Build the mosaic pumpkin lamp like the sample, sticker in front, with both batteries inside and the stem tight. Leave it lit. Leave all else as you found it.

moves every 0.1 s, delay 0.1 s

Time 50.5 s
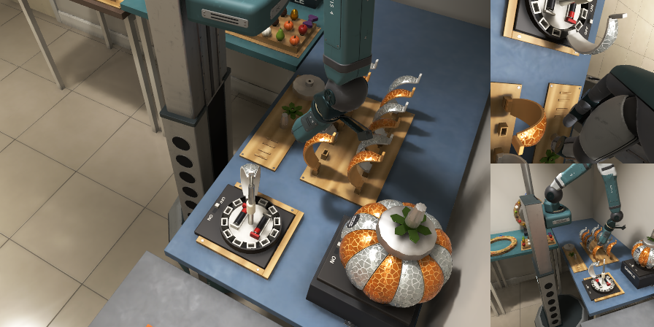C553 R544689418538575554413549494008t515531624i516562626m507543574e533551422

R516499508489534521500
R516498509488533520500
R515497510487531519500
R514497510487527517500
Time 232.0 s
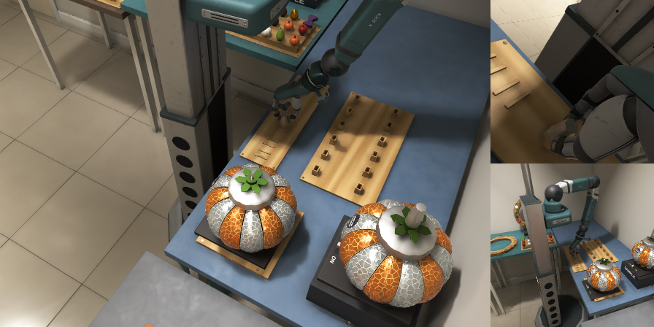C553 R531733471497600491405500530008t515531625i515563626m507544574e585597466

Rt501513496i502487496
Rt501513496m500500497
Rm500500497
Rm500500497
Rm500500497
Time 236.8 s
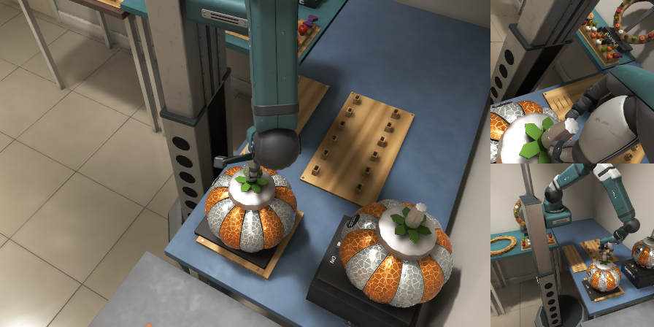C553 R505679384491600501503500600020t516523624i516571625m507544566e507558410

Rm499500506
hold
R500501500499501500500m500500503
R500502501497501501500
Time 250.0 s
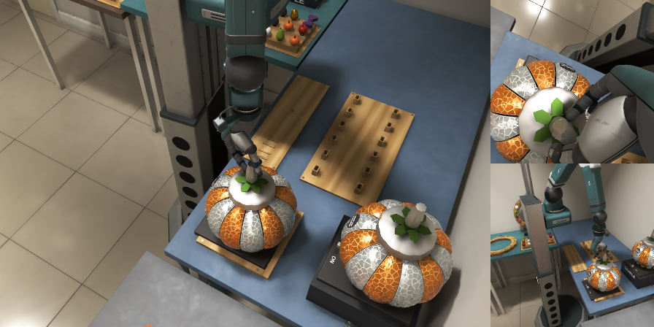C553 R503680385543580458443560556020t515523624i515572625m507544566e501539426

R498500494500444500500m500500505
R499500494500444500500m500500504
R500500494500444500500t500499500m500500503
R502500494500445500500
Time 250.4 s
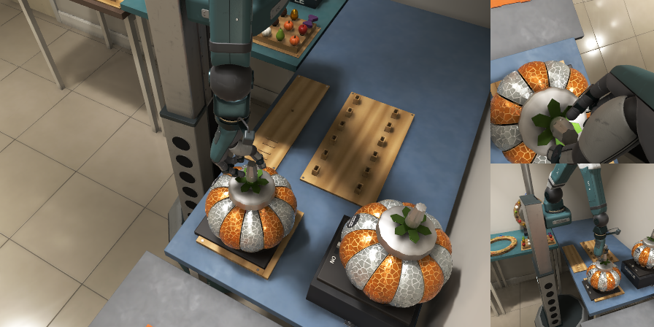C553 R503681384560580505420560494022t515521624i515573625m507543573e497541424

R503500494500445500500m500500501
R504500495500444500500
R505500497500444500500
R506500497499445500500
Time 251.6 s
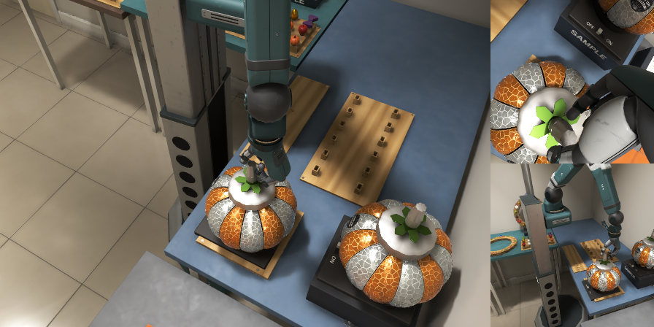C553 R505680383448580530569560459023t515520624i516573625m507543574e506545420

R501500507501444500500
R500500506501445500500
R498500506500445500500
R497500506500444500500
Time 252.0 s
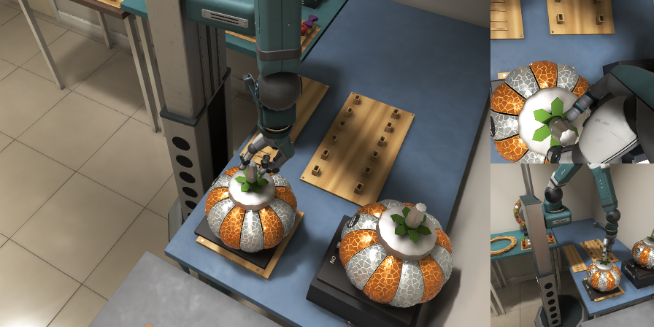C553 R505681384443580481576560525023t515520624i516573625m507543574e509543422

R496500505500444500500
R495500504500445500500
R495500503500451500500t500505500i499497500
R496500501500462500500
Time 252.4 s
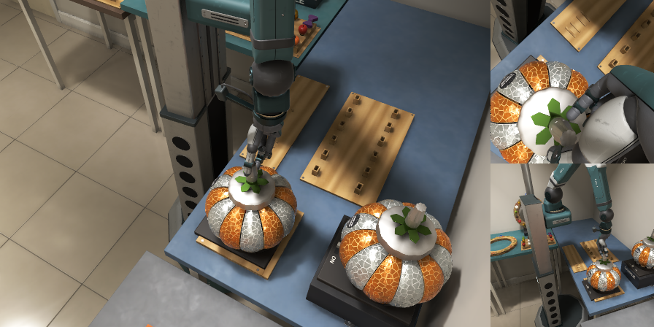C553 R505681385476580445532560573023t515520624i515573625m507543574e508540425

R497500500500476500500
R499500500500488500500t500504500i500496500
R500500500500495500500t500499500
Ri500496500
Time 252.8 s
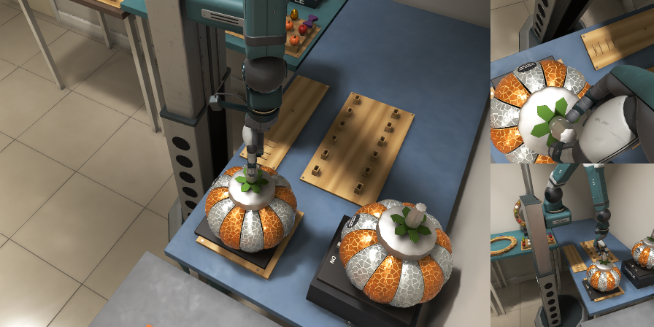C553 R504681385494580440508560579017t515525624i515570625m507543574e506539425

Rt500502500i501499500
R500500500500500500500t500507499i501495499m500500499
Rt501511498i502491498m500500497
hold
Rt501510498i501490498m500500497
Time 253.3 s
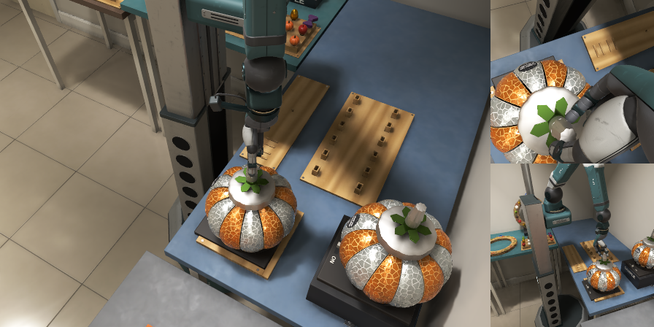C553 R504681385495580440507560580015t515526624i516568625m507543572e506539426

R500500500500506500500m500500497
R501500500500518500500m500500497
R504500499500532500500m500500497
R505500498500545500500
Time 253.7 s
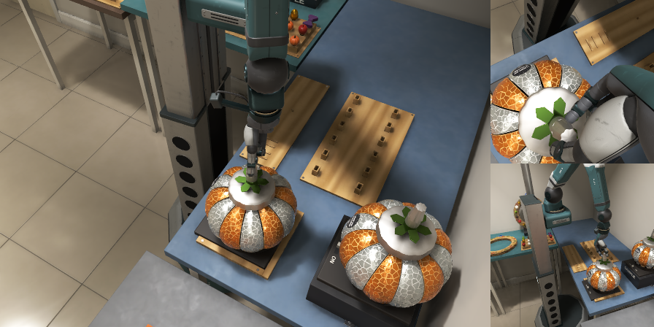C553 R504681385483580443522560577015t514526624i515567625m507543568e507539425

R505500497499553500500m500500497
R505500495499555500500
R504500494500556500500t502510498m500500497
R502500494500556500500
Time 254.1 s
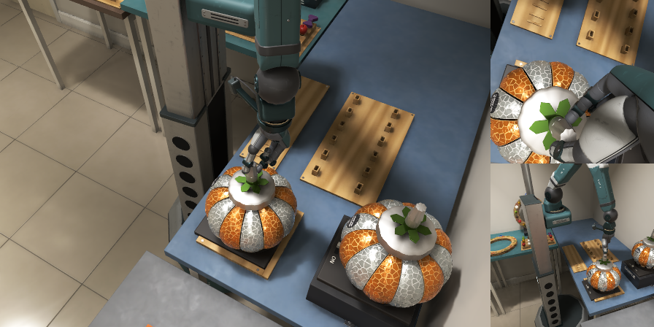C553 R505681384447580472570560538015t515526624i515567625m507543565e509542423

R501500494499556500500
R500500494499556500500i501492498m500501499
R498500494499555500500
R497500495500556500500
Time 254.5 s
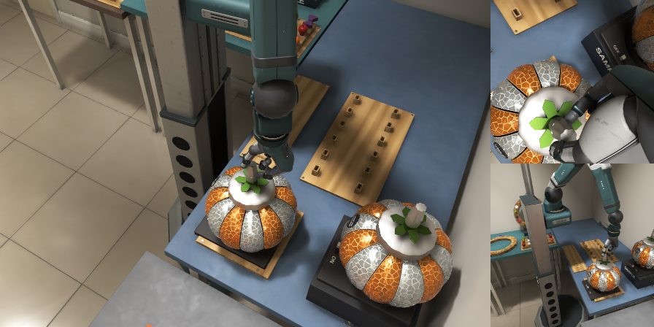C553 R505681383444580521575560472015t515526624i515567625m507544563e508544420

R496500495500556500500
R495500496500555500500
R495500498500555500500
R494500499500556500500
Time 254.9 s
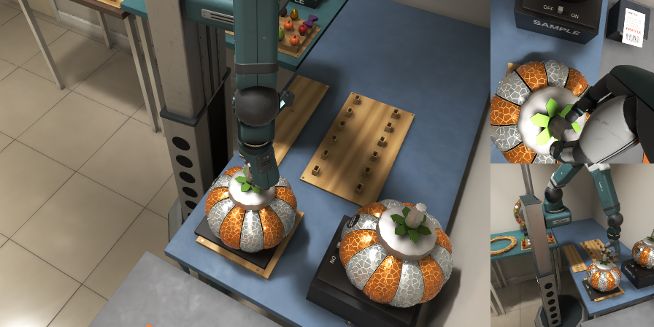C553 R504681383478580556529560426015t514526624i515568625m507544563e503546419

R494500500500556500500
R494500501500555500500
R494500503500556500500t504510498i501491498
R495500504500556500500
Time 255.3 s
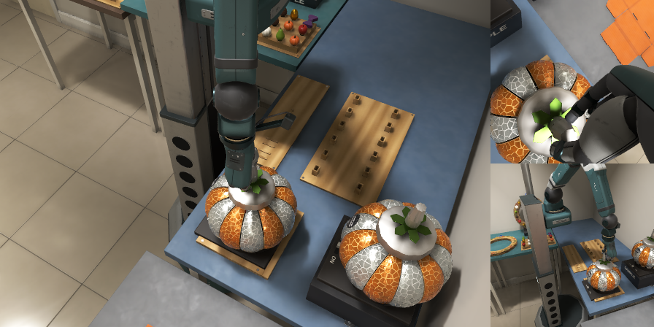C553 R504681383528580553463560429015t514526624i515568625m507544563e499544420

R496500505501555500500
R498500505501555500500
R499500506500556500500
R500500506500556500500
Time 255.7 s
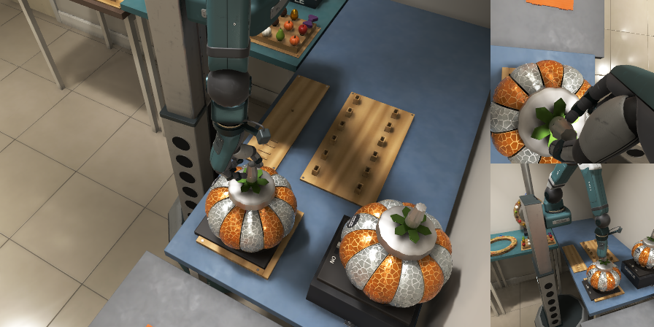C553 R503681384558580514422560481015t516526624i515568625m507544563e497542423

R501500506501556500500
R503500506501555500500
R504500505500556500500
R505500504500556500500
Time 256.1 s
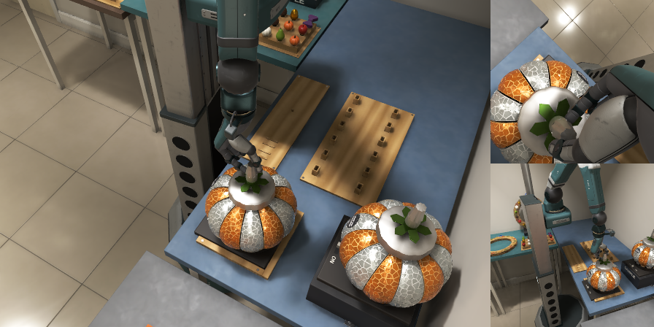C553 R503681385549580465435560546015t516527624i515568625m507544563e499540425

R505500503500549500500
R504500502500538500500
R502500501500525500500t500505499i500496499
R501500500500512500500t499500500i500501500
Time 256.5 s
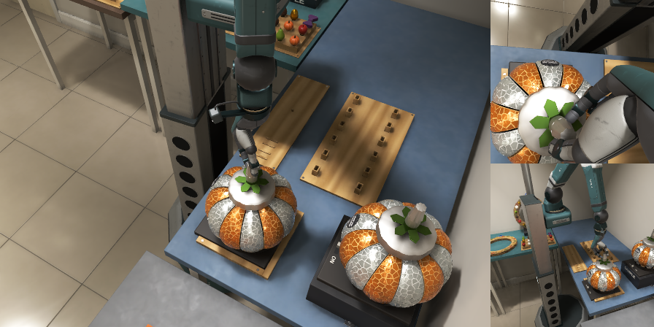C553 R504681385517580442477560576015t517527624i515568625m507544563e503539426

Rt500498500i500502500
Rt500496500i500504500
R499500500500493500500
R498500500500482500500
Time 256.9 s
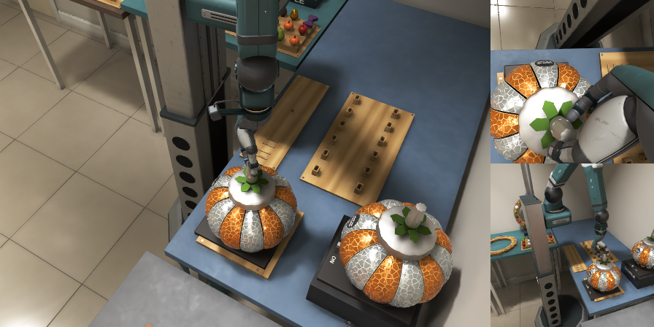C553 R504681385514580442481560578019t516524624i515571625m507544563e504539426

R496500499500468500500t500498500m500499504
R495500497500455500500m500499507
R495500495500447500500t499498500m500498507
R496500494500445500500i500501500m499500506
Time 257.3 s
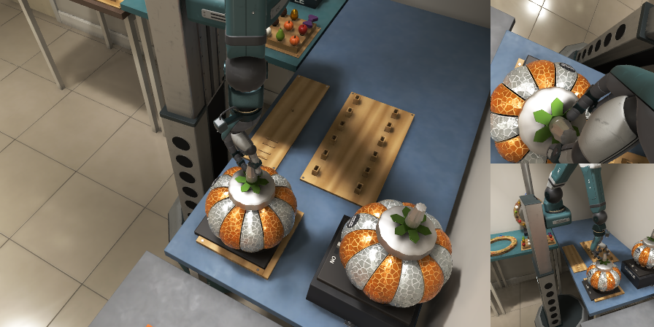C553 R503681385543580458443560556022t516522624i515572625m507543568e501539425

R498500494500444500500m499501504
R499500494500444500500m500501503
R500500494499444500500
R502500494500444500500
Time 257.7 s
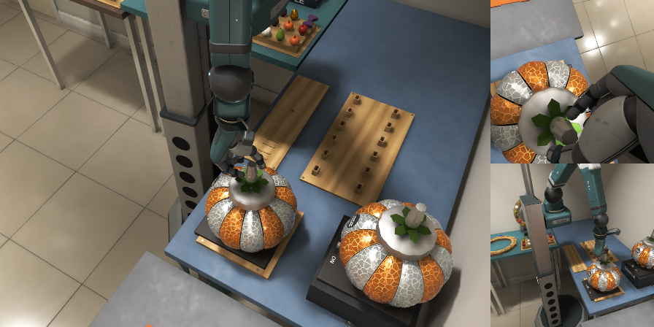C553 R503681384560580505420560494023t515520624i515574625m506544573e497541424

R503500494500445500500m500500501
R504500495500445500500
R505500496500444500500
R506499497500444500500
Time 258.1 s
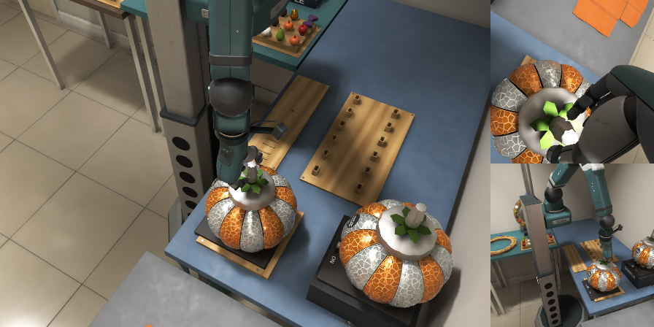C553 R504681383537580548452561437023t515520624i515574625m506543574e497544421

R507500499500445500500
R507500500500445500500
R506500501500445500500
R506500502500445500500
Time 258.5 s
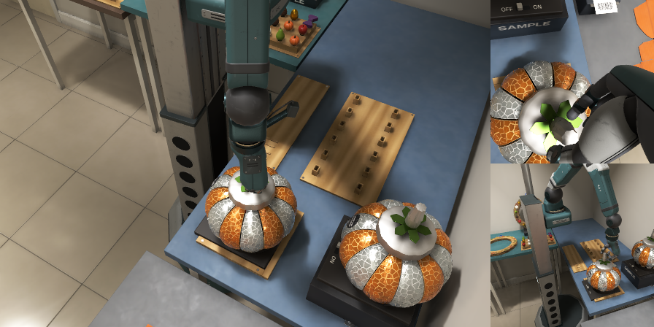C553 R505681383488580559515561422023t515520624i515574625m506543574e501546419

R505500504500444500500
R505500505500444500500
R504500506500445500500
R502500506500445500500
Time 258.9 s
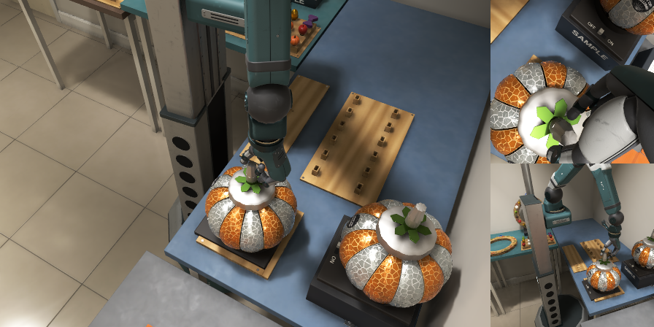C553 R505681383448580530569560460023t515520624i515574625m506543574e506545419

R500500506500445500500
R499500507500445500500
R498499507500445500500
R497500506500444500500
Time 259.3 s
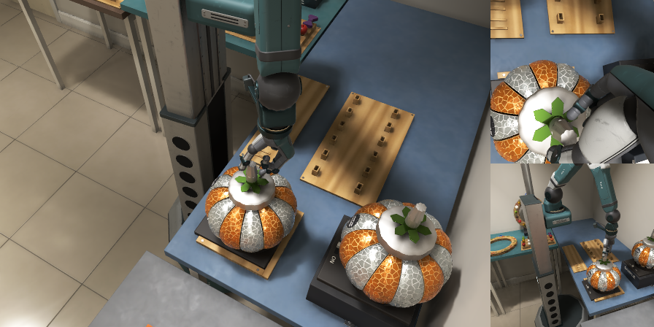C553 R505681384443580481576560525023t515520624i515574625m506543574e509543422

R496500505500444500500
R495500504500445500500
R495500502500451500500t500505500i500496500
R496500501500462500500
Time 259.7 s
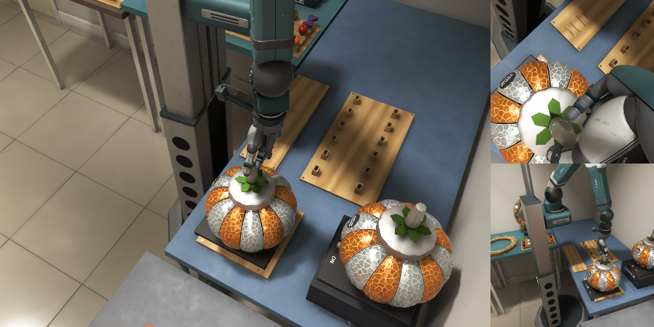C553 R505681385475580445533560573023t515520624i515573625m506543574e508540425

R497500501501475500500t500505500
R499500500500488500500t500499500i500496500
R500500500500496500500t500499500i500496500
R500500500500498500500i500496500
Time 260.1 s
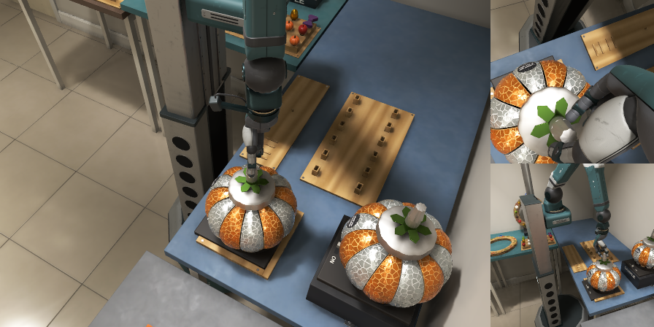C553 R504681385494580440508560579018t515524625i515569625m506543574e506539425

Rt500504499i500498499
Rt501508499i501495499m500500498
Rt501512498i501491498m500500497
Rt500510498
Ri501490498m500500497
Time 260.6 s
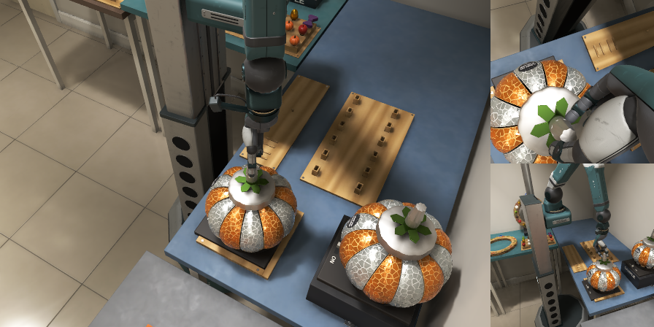C553 R504681385495580440507560580015t515526624i516568625m506544573e506539425

R500500500500506500500m500500497
R502500500500518500500t501509498m500500497
R504500499500532500500m500500497
R505500498499545500500
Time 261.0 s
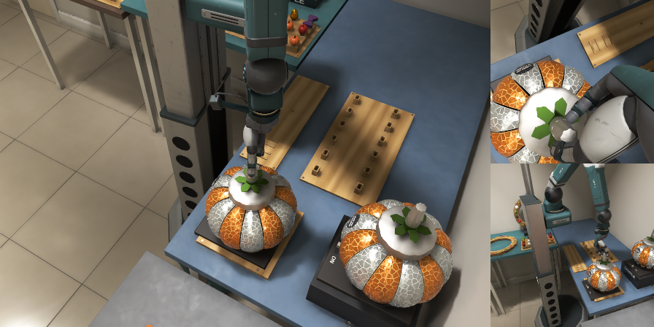C553 R504681385487580442517560578015t514526624i515567625m507544569e507540425

R505500497499553500500m500500497
R505500495500555500500
R504500495500555500500m500500497
R502499494499556500500
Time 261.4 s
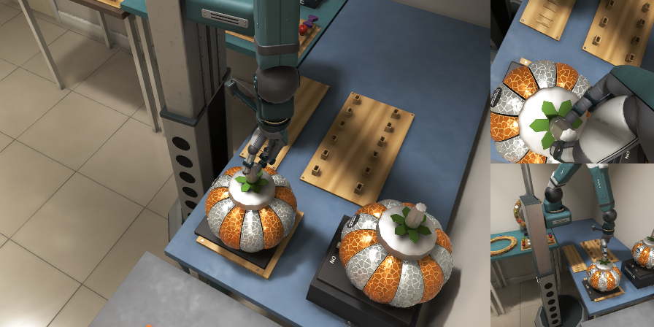C553 R505681385450580466566560546015t515526624i515567625m507544566e509542423

R501500494499556500500
R500500494500556500500t502509498m500501499
R498499494500556500500
R497500495499555500500
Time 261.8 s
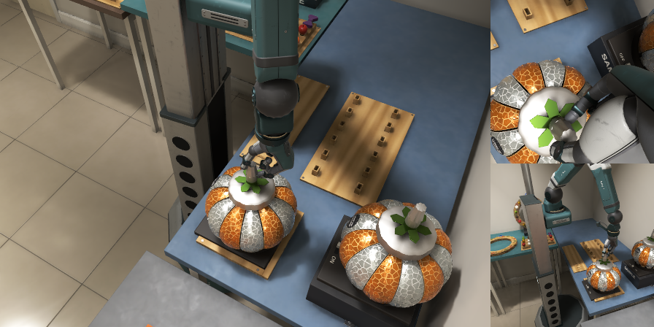C553 R505681384442580515577560481015t514526624i515567625m507544564e508545420

R496500495499555500500
R495499496500556500500
R495499498500556500500
R494500499500556500500
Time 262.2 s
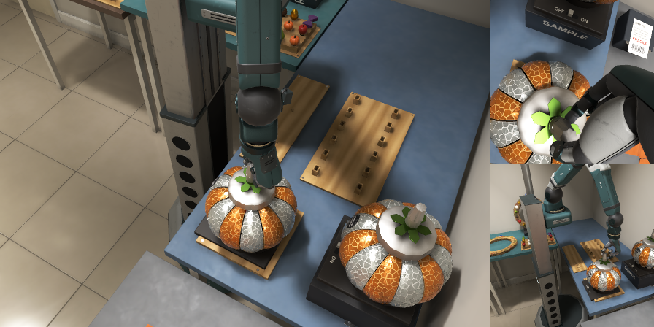C553 R504681383473580554536560429015t515526624i515567625m507545563e503546419

R494499500500556500500
R494499502500555500500
R495500503500556500500
R495500504501556500500
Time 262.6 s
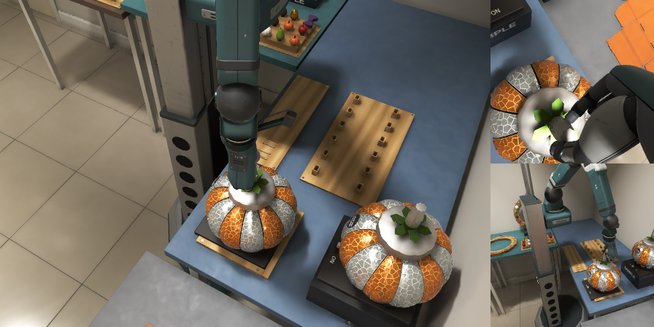C553 R504681383522580556471560426015t515526624i515568625m507545563e499545420

R496499505501556500500
R498499505500555500500
R498500506500555500500
R500500507501556500500
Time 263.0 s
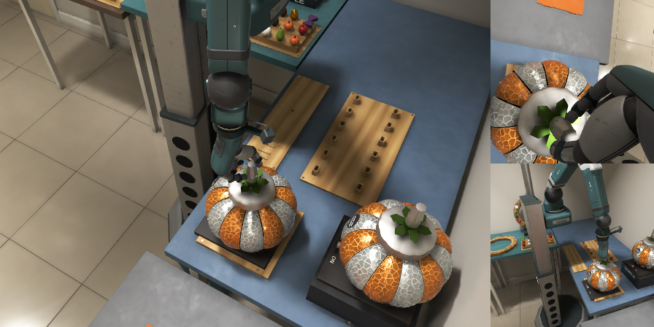C553 R503681384557580520425560473015t514527624i515568625m507545563e497542422

R501499506501555500500
R502499506500555500500
R504500506500556500500
R505500505500556500500
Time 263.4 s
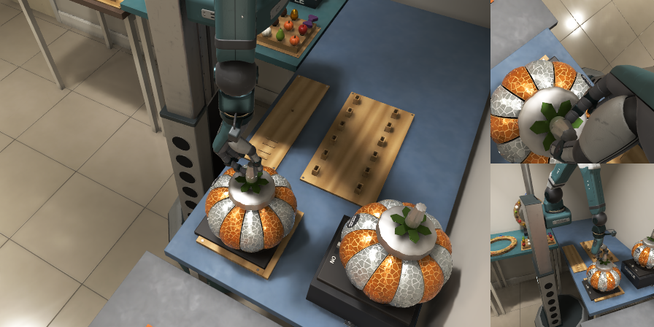C553 R503681385553580471430560538015t515527624i515568625m507545563e499540425

R505499503500550500500
R504499502500538500500
R502500501500524500500
R501500501500511500500
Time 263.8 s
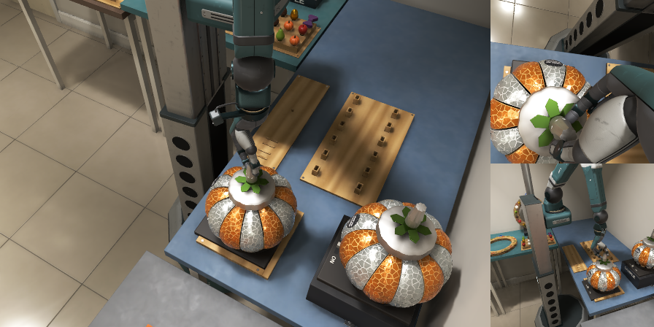C553 R504681385520580443473560575015t515527624i515568625m507545563e503539425

hold
hold
R500499500500500500500t502507499i501492498
R500499500500501500500t500502500i500497500
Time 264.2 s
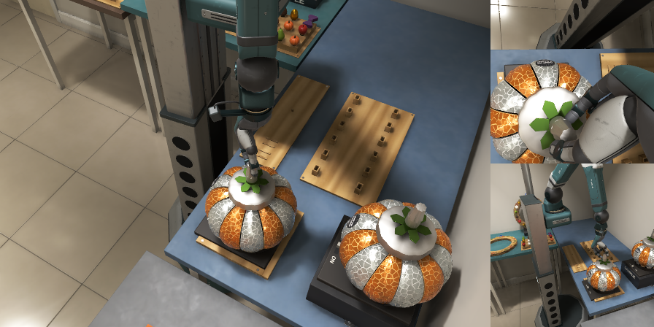C553 R504681385514580442481560578015t515526624i515568625m507545563e504539425

Rt500499500i500501500
R499500500499498500500t500497500i500503500
R498500500499488500500t500496500i500504500
R497500499500476500500
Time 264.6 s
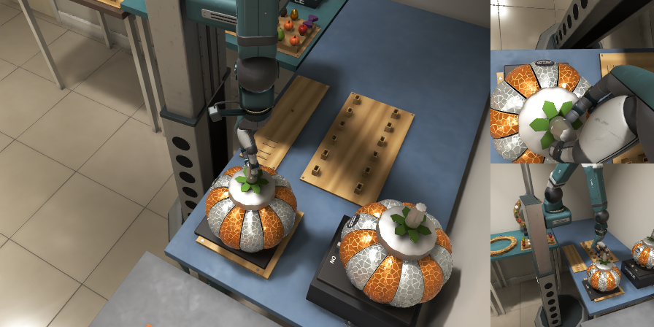C553 R504681385515580442481560578018t515525624i515570626m507545563e504539425

R496500498500461500500i500502500m500500501
R495500496500450500500t500498500m500499505
R496500495500445500500i500501500m500498507
R497500494500444500500m500499507
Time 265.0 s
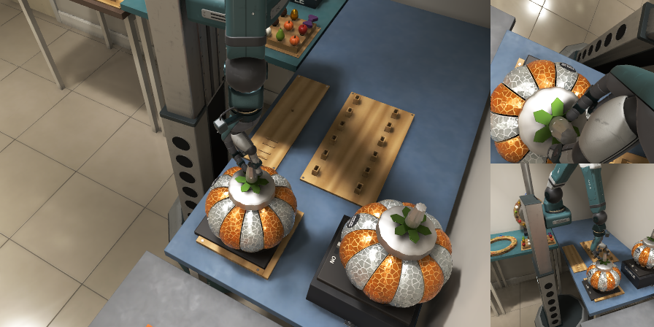C553 R503681385543580458443560556022t515522624i515573626m507544565e500539425

R498500494500444500500m500500506
R500500494500444500500
R501500494499444500500
R502500494499446500500t500505500i500494500m500500502
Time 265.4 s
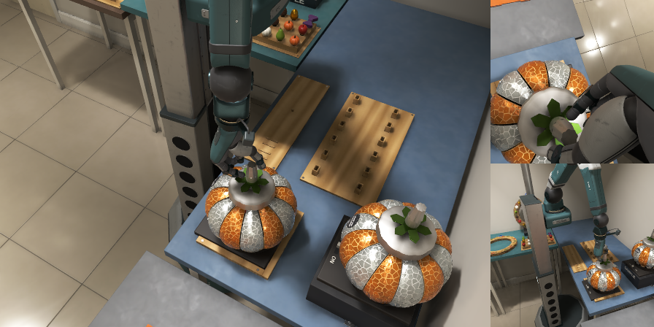C553 R503681384560580505420560494023t515521624i515573626m507543573e497541423

R503499495500456500500
R503499497500468500500t500505500i500494500
R501500499500481500500t500504500i500499500
R501500500500492500500t500502500i500496499
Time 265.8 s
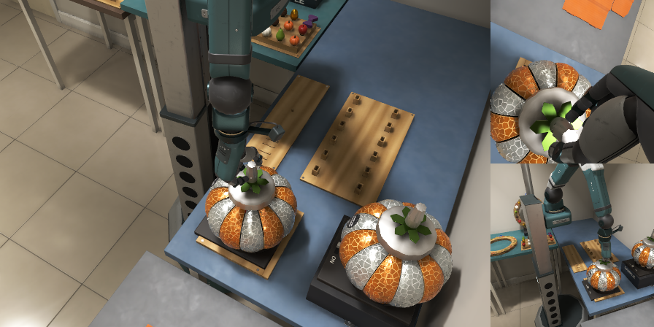C553 R503681383544580541442560446017t515525624i515569626m507543574e497543421

R500500500500497500500t500505499i501492498m500500498
R500500500500501500500t501509498i502488497m500500497
R499500501500512500500m500500497
R498500503500525500500t500510497i501489497m500500497
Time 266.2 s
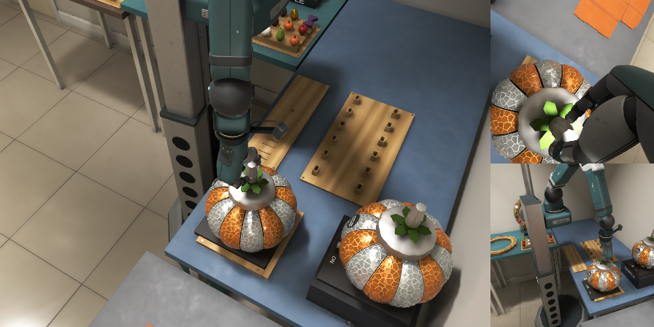C553 R503681383541580544445560442015t515526624i515568625m507543573e497544421

R498499505500539500500m500500497
R498499506500550500500m500500497
R498500507500556500500t501509498m500500497
R500500507500557500500
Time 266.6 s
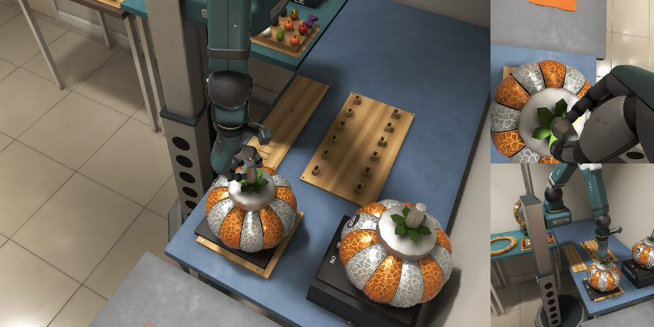C553 R503681384558580515423560479014t515527624i515568625m507543569e497542423

R502499507501556500500m500500497
R503499507501556500500
R504500506500557500500m500500497
R505500505500555500500
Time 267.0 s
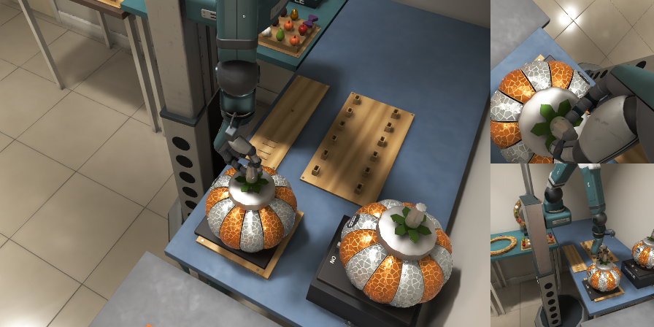C553 R503681384550580466434560545014t515527624i515568625m507543566e499540425

R505499504500544500500
R504499502500532500500m500501498
R503499501500517500500
hold
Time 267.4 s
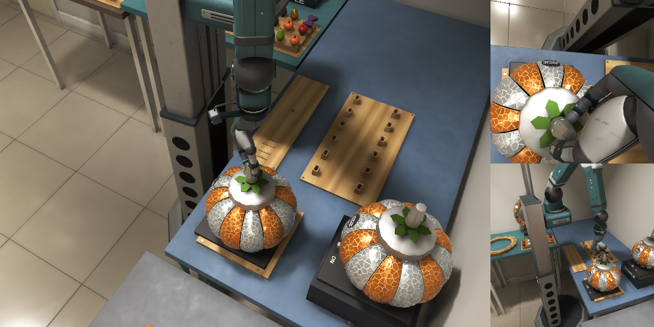C553 R504681385517580442477560577014t515527624i515568625m507544564e504539425

R501500501500501500500
hold
hold
R501500500500500500500
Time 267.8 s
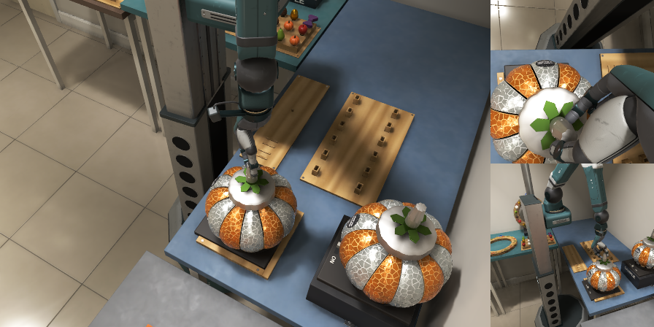C553 R504681385514580442481560578015t515526624i515567625m507544563e504539425

hold
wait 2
R501499501499500500500t501508498i501491498m500501500
Rt500503499i500496499
R501499500499501500500t500499500i500501500m500499500
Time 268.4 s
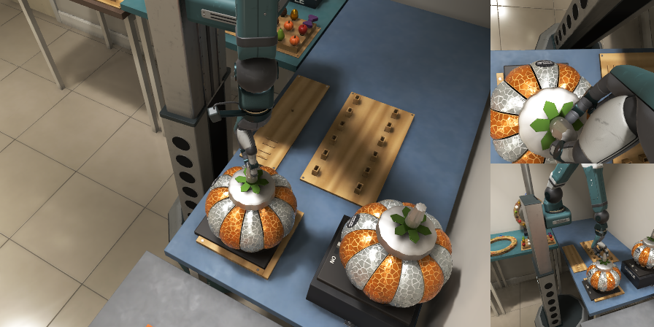C553 R504681385514580442482560578015t515526624i515567625m507544563e504539425

R501499500500501500500t500497500i500503500m500499500
R501498499505501500500t500497500i500504500
R500498498512501501500
R500499496519500501500t500498500m500500502
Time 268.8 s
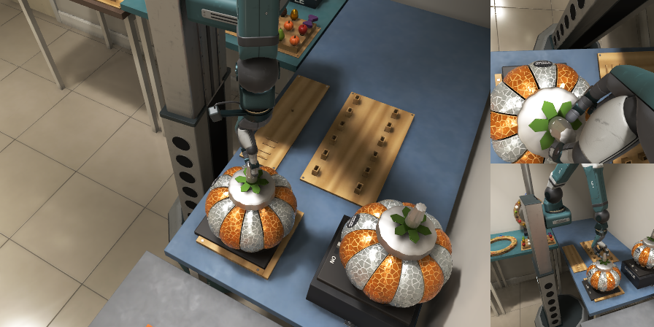C553 R504681385513582444483557580019t515523624i515570625m507544563e504540425

R500499495525500501500t501500500m499500512
R500500494527500502500t501505500i500495500m499500510
R500500494526500502500t501503500i500496500m500500509
R500500496523500501500t501508499i501492499m500500502
